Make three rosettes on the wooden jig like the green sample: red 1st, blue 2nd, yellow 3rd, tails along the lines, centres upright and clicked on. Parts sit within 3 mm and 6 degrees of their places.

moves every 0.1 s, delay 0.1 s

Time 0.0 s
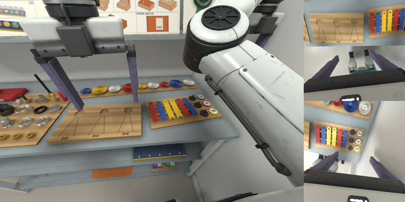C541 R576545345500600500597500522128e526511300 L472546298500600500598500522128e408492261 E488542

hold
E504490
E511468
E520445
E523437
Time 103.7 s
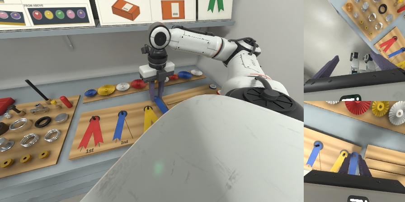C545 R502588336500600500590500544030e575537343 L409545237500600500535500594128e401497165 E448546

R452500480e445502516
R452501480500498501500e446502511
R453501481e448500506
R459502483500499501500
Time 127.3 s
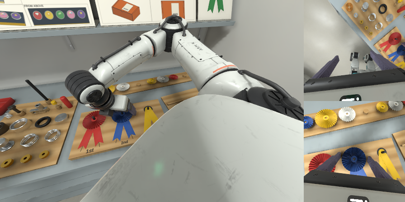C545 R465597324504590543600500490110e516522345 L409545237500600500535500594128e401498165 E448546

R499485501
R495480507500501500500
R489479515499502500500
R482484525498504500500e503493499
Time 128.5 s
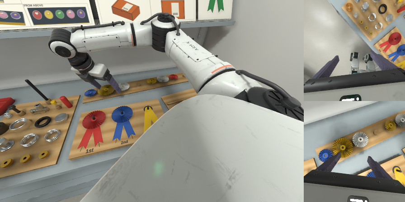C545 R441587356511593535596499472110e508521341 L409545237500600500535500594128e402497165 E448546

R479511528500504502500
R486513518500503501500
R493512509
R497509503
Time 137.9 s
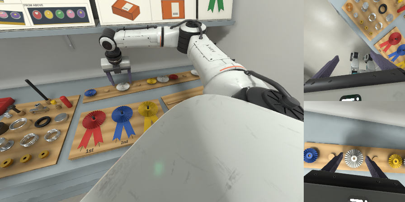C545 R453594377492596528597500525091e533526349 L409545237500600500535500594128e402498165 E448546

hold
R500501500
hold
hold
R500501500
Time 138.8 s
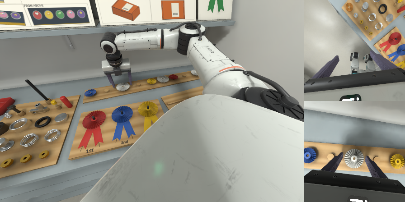C545 R453597377492596528597500525091e533527349 L409545237500600500535500594128e401497165 E448546

hold
hold
R500500500500500500486
hold
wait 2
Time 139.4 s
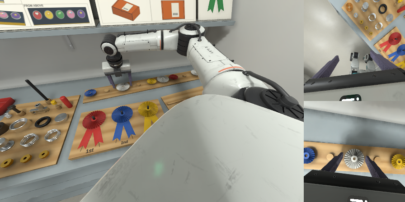C545 R453598377492596528597500525091e533527349 L409545237500600500535500594128e401497165 E448546

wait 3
R500500500500500500495
hold
hold
R501490499
R501480496
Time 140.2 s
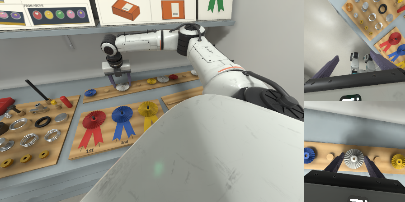C545 R454598377493596528597500525081e533527349 L409545237500600500535500594128e401497165 E448546

R503477486
R505479475
R507486462
R509493452
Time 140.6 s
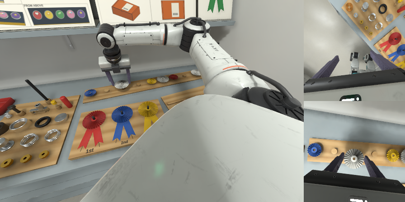C545 R455588369492595529597501525081e535524349 L409545237500600500535500594128e401497165 E448546

R510498448e503493499
R510500447e498491498
R511501445
R511501447
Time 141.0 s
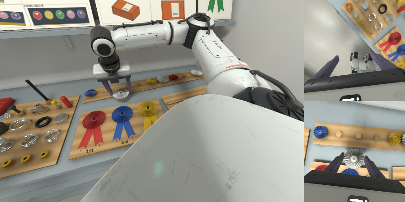C545 R460587346492595529597500525081e537521349 L409545237500600500535500594128e401497165 E448546

R509503452
R507505459
R505507471
R503507484
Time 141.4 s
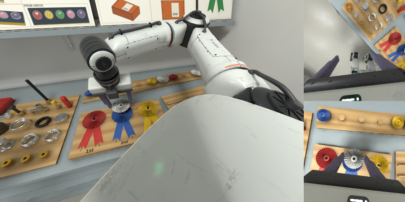C545 R463588327492595529597500525081e532520348 L409545237500600500535500594128e402497165 E448546

R501506493
R500505498
R500503500
hold
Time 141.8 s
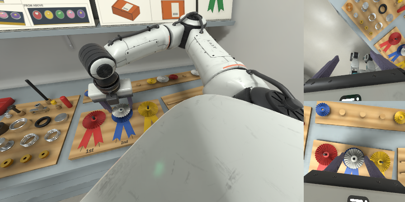C545 R464591324493596528597500525081e530521348 L409545237500600500535500594128e402497165 E448546

R500501500
hold
hold
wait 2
R499501499
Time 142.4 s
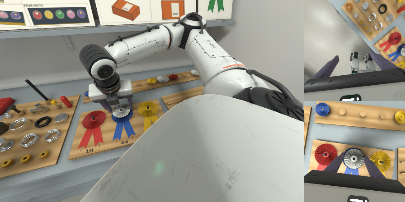C545 R464591324492596528597500525081e530521348 L409545237500600500535500594128e401497165 E448546

R499502499
R500504500
R501506500
R501506500
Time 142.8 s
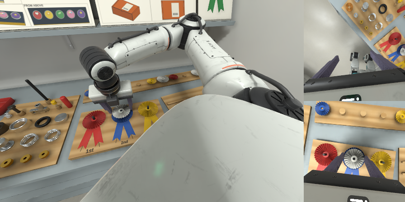C545 R464593323492596528597500525081e530521348 L409545237500600500535500594128e402497165 E448546

R500506500
R500506500
R500505500
R500504500
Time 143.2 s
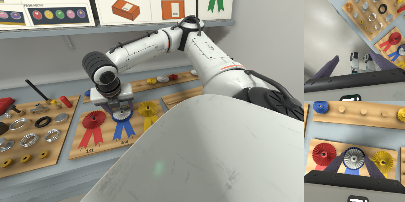C545 R464595323492596528597500525081e530523348 L409545237500600500535500594128e402497165 E448546

hold
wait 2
R500500500500500500510
hold
hold
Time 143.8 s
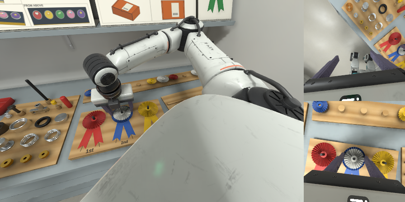C545 R464596323492596528597500525081e529523348 L409545237500600500535500594128e402497165 E448546

hold
R500496501
R501487501e504490499
R506481508500502500500
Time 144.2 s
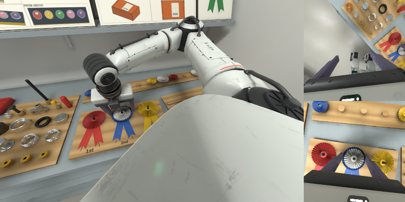C545 R464595324492596528597500525091e530523348 L409545237500600500535500594128e402497165 E448546

R514481520501504500500
R523486531502507500500
R529493539502509499500
R532498544502510499500
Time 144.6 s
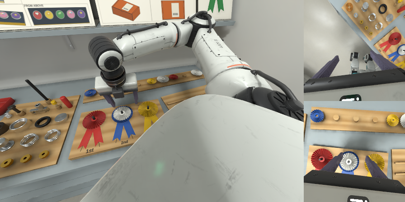C545 R470588332494595530598500519091e539521349 L409545237500600500535500594128e402497165 E448546

R533500545502511500500
R534500545503511500500
R533500545503511499500e534508494
R533500545503511499500e530508493
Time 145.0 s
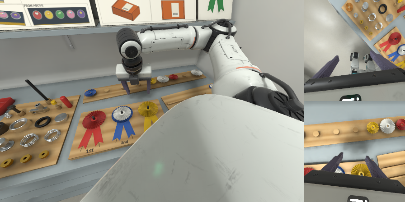C545 R484587351499594533600500504091e557526348 L409545237500600500535500594128e401498165 E448546

R533499544503510499500e528507492
R533500544502510500500
R533499545503511500500
R533500545503511499500
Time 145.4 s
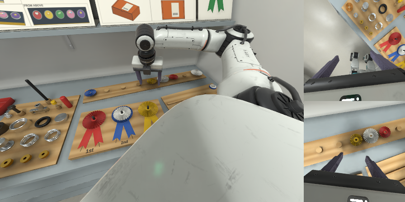C545 R498587371505593535599499488091e570529345 L409545237500600500535500594128e401498165 E448546

R533501544503510499500
R531503542503510500500
R527507537503509500500
R520511528502507500500
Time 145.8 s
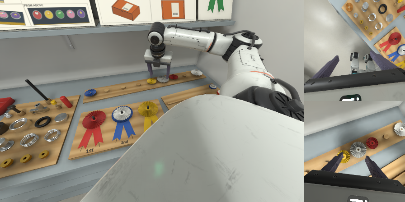C545 R513588390511592537596500472091e576532342 L409545237500600500535500594128e401497165 E448546

R511512515501504500500
R504510506501502500500
R501507502
R500504501
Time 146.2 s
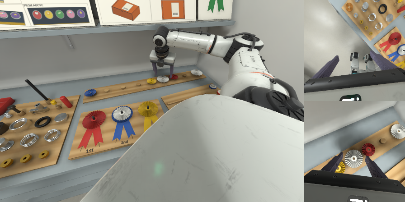C545 R519593398514592538594500465091e578534341 L409545237500600500535500594128e401497165 E448546

R500502500
hold
R500501500
hold
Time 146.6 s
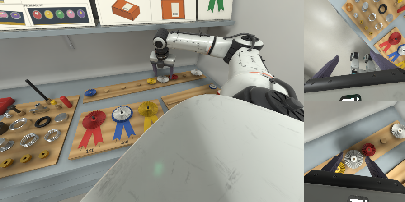C545 R519594399514591538594500465091e578534341 L409545237500600500535500594128e401497165 E448546

hold
hold
R499505500
R499510500
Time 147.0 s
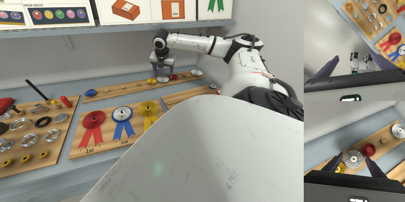C545 R519594399514591538594500465091e578534341 L409545237500600500535500594128e402497165 E448546

R500510500
R500506500
hold
hold
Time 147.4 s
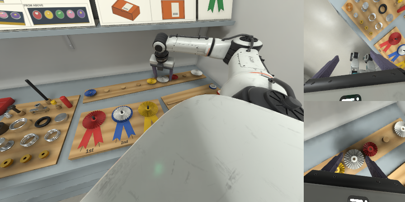C545 R519598399514591538594500465091e577534341 L409545237500600500535500594128e401497165 E448546

R500500500500500500486
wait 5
R500500500500500500495
hold
hold
R500491499
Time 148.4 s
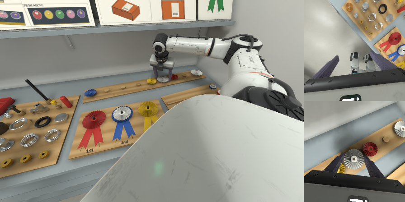C545 R519598399514591538594500465081e577534341 L409545237500600500535500594128e402497165 E448546

R499482497
R496477489
R492479479
R488485467
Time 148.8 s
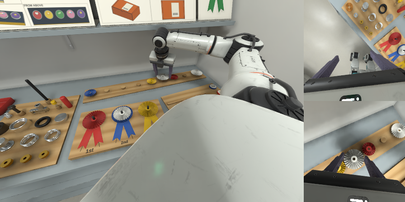C545 R518591396514591538594500465081e578534341 L409545237500600500535500594128e401497165 E448546

R485492458500500499500
R484497453e494494502
R483500452e491491504
R483501452
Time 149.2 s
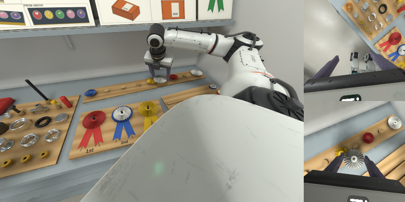C545 R512587379514591539594500465081e576532342 L409545237500600500535500594128e402497165 E448546

R483501451
R483501451
R483501451
R482501451
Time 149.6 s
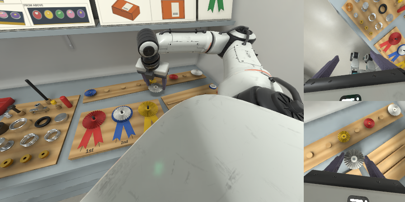C545 R505587358514591539594500465081e569529345 L409545237500600500535500594128e402497165 E448546

R483502452
R485504458
R488505466e469490504
R492507477e478493502
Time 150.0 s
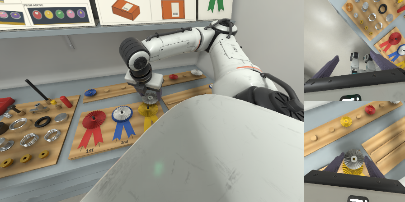C545 R498587338514591539594500465081e554524348 L409545237500600500535500594128e402497165 E448546

R496507488
R498507495
R499505498
R500503500
